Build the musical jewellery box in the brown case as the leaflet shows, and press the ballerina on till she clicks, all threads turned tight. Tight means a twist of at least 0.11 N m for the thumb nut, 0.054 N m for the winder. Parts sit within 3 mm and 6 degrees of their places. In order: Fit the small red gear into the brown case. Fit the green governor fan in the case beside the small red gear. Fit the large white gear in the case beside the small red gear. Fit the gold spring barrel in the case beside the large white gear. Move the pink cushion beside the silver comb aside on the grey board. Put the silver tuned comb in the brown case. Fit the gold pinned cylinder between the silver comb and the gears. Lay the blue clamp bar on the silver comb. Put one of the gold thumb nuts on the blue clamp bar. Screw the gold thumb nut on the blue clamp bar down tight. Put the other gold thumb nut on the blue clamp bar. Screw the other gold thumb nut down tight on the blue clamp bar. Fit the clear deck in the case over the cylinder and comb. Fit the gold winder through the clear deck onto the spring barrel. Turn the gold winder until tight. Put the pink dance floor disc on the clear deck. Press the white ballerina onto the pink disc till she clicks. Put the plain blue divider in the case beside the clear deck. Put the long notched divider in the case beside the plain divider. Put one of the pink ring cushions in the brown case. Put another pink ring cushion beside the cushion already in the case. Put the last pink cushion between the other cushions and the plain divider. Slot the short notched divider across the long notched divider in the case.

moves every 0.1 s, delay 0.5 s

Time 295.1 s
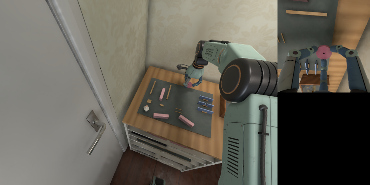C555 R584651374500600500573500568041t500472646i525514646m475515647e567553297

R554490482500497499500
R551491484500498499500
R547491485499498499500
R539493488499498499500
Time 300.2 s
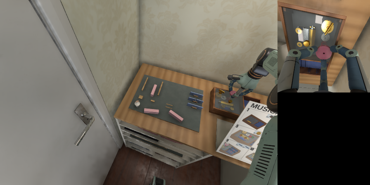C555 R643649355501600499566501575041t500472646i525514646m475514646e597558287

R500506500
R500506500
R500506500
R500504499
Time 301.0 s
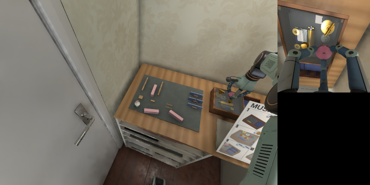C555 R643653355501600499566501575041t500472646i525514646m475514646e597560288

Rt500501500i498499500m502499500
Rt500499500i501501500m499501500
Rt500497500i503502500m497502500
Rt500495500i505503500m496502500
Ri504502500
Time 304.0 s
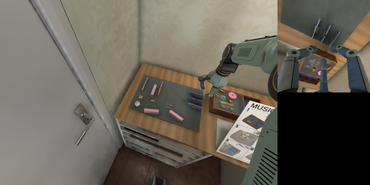C555 R592640352501600500536500593039t500472646i523513646m476514646e569532281

R438500496500487501500t500502501i499500501m500499501
R440500496500488501500t500503499i496498499m504498499
R439500496500488501500t500502501i499500501m501500501
R438500495500487501500t500503499i496497499m504498499
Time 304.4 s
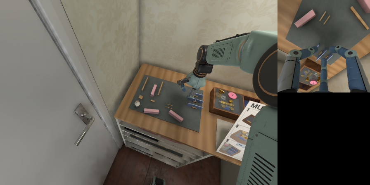C555 R565640350501600500518500598034t500474646i521512646m479513646e558528279

R440500495500487501500t500501501i500499501m500500501
R442502496500488501500t500503499i496497499m504497499
R446504497500489501500t500499501i501501501m499500501
R455507497500491501500t500504499i495498498m504497498
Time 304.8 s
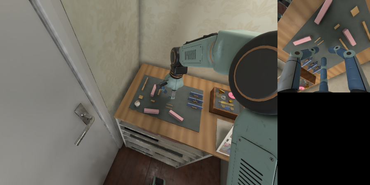C555 R538641348501600500499500600028t500477646i519511646m481511646e546527279

R467510498500494500500t500500501i501501501m499501501
R480510499500496500500
R491510499500498501500
hold
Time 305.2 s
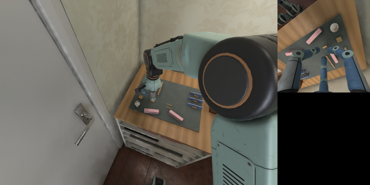C555 R512641347500600500480500598023t500480646i516509646m484510646e535530280

R500502500
hold
hold
R502506499500496500500
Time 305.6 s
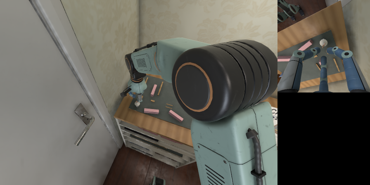C555 R500645346501600500472500596023t500480647i516510647m483510646e530533281

R503513497500492500500
R502520498500494500500
R501522500
R500519500
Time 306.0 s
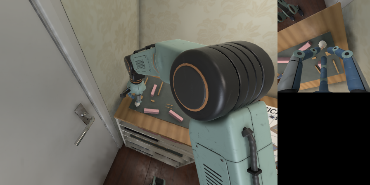C555 R500646346500600500472500596024t500480647i517510647m483510647e530534281

R500513500
R500506500
hold
R500500500
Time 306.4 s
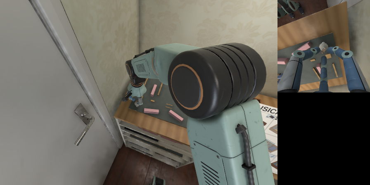C555 R501654345500600500464500593024t500480647i517510647m483510647e529537284

Rt500506500i495497500m504497500
hold
Rt500506500m505497500
Rt500506500i495497500m505497500
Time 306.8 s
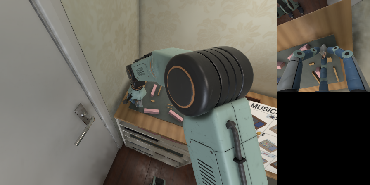C555 R501657345500600500464500593024t500480647i517510647m483510647e529538285

Rt500506500i495497500m505497500
Rt500506500i495497500m505497500
Rt500502499i498499499m502499499
Rt500505497i494496496m506497496
Rt500508495i490493493m510494493
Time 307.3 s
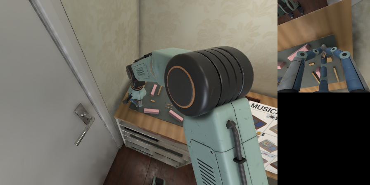C555 R501657345500600500464500593011t500487647i512507647m488507647e529538285

Rt500510495i488492493m512493493
Ri489493493m511493494
hold
Rt500509495
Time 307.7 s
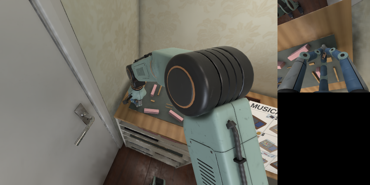C555 R501657345500600500464500593006t500490647i510506647m490506647e529538285

hold
hold
R500493500
R501484500
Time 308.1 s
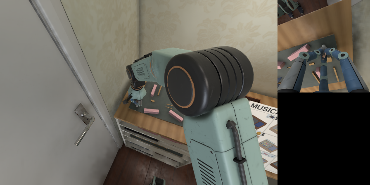C555 R501657345500600500464500593005t500490647i509506647m491505646e529538285

R504470500
R511459500500501500500
R526456502500504500500
R541461503500506500500
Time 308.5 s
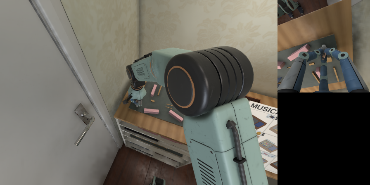C555 R501657345500600500464500593005t500490647i509506647m491505647e529538285

R553475504499508500500
R559488505499509499500
R563496505499510499500
R563499505500510500500
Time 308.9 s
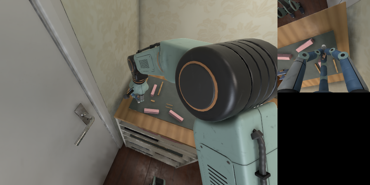C555 R506640346500600501467499594005t500490647i509506647m491505647e534529279

R563500505500509500500
R562500504500509499500
R562500505500510499500
R563500505500510499500
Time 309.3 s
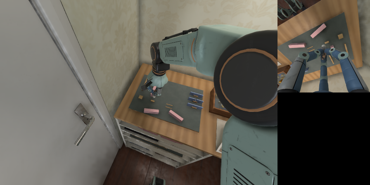C555 R527633347500600500477500597005t500490647i509506647m491505647e543525275

R563501505500509499500
R563501504500509499500
R562500504500510499500
R564500505500510499500
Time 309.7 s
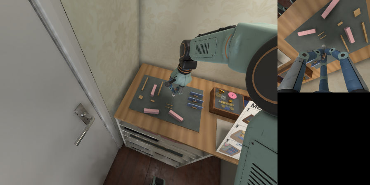C555 R558633349499600500494500600005t500490647i509506647m491505647e557525275

R564500505500509499500
R563501505500509499500
R562500505500510499500
R561500504500510500500
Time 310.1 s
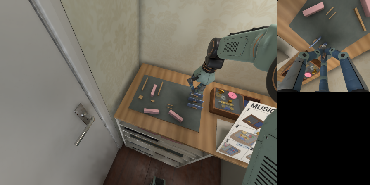C555 R582633351499600500506500600005t500490647i509506647m491505647e565527277

R560502504500509500500
R557504504500508499500
R547507503500507499500
R534509502501506499500
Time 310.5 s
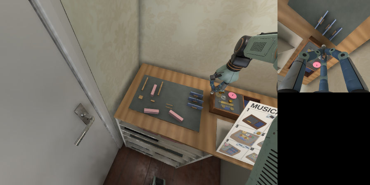C555 R609633353500600500520500598005t500490647i509506647m491505647e577534280

R521510502
R510509501500501499500
hold
R501502500
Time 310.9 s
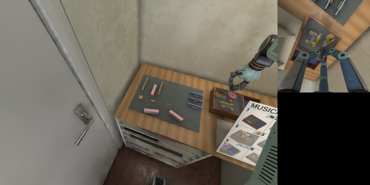C555 R634634354499600499533501594005t500490647i509506647m491505647e590546283

hold
hold
R499503500500500498500
R498505500500500497500
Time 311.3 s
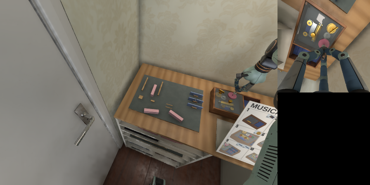C555 R643638355500600499537501593005t500490647i509506647m491505647e596554285

R498504501i490492494m510493494
hold
hold
hold
Ri489494493m511494493
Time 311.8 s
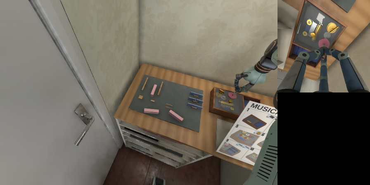C555 R643639355501600499537500593005t500490647i509506647m491505647e595553285

R500501500
R500502500501500500500
R500502500
R500502500
hold
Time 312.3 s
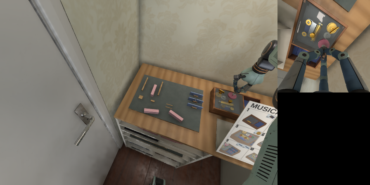C555 R642640355503600499537500593005t500490647i509505647m491505646e595553286

R500502500
R500503499
R500503499
hold
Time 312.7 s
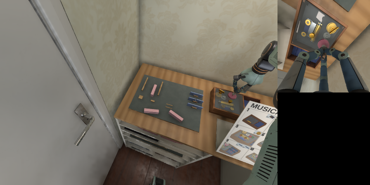C555 R642640355503600500537499593005t500491647i509506646m491505646e595553285

hold
R500502500
R500504500
R500505500
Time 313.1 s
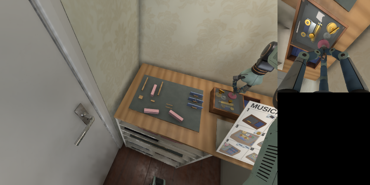C555 R642642355503600500537499593005t500491647i509506646m491505646e595553286

R500506500
R500508500
R500510500
hold
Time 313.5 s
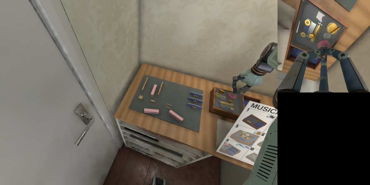C555 R642642355503600500537499593005t500491646i509506646m491505646e595553286

hold
R500506500
R500502500
R500500500
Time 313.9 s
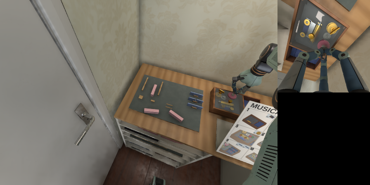C555 R643643355503600501537498593005t500491646i509506646m491505646e595554286

R500498500
hold
R499498500
hold
hold
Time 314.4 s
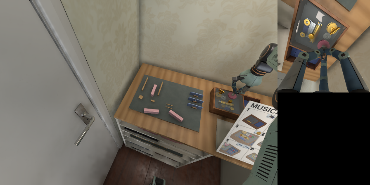C555 R642643355503600500537499593005t500491646i509506646m491506646e595554286

R500500500
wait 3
Rt500505498i494495497m507495497
Rt500501500i499499500m501499500
Rt500498500i502501500m498501500
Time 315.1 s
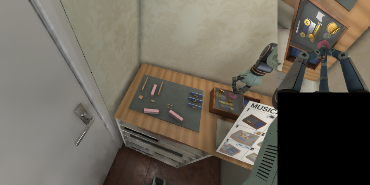C555 R642643355503600500537499593005t500491646i509506646m491506646e595554286

Rt500496499i503502499m497502499
Rt500491499i507504499m493504499
Rt500489500i509505500m491505500
Rt500492501i507503501m494503501
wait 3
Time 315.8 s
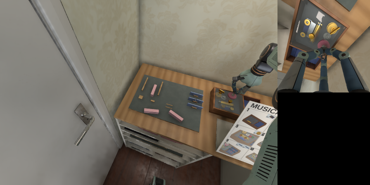C555 R642643355503600500537499593009t500488646i510507646m489507646e595554286

R500493500
R499485500
R499478500
R498476498t500501500m501500500
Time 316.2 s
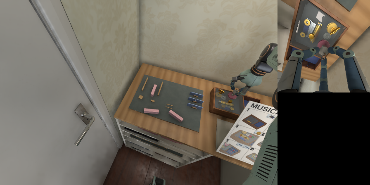C555 R642643355503600500537499593027t500478647i518511646m481511647e595554286

R492483492
R483494483i499500500m501499500
R471505476500501501500t500505498i495497498m506496497
R462514474t500503500i498499500m502499500
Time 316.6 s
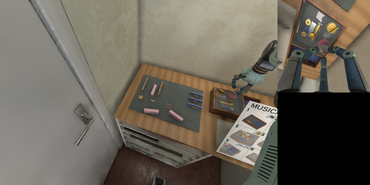C555 R642639355503600500537499593028t500478647i518511646m481511647e594552285

R454519479499500501500t500504498i496497498m505497498
R449520486t500501501i500500501m500500501
R446520493t500503499i496498499m504498499
R446520498500500501500t500500501i500500501m499500501
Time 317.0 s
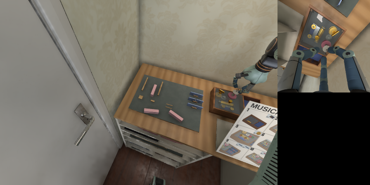C555 R637633350503600501537498593026t500479647i518511646m482510647e591544281

R449519501t500503499i497498499m504498499
R454517502t500499501i501500501m498501501
R461514502500500502500
R470510501t500499500m499500500
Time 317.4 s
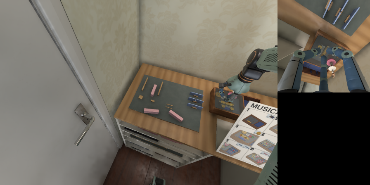C555 R617641342502600500538499593018t500483646i515509646m486508646e582533277

R480507501m499500500
R488504500
R495502500
Rt500500501
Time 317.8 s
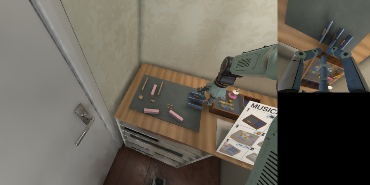C555 R594650342501600500538499593016t500484646i514508646m486508646e572531279

R500500501
hold
R500501500
R499506500
